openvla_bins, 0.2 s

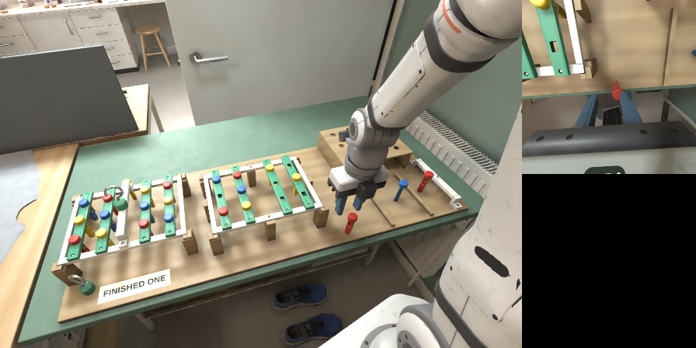R 205 77 635, 2 71 70, 96 -21 18, 36. Base. Camera 632, -3 -71 -70

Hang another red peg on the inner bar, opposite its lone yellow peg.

136 130 129 127 126 127 84 128 128 128
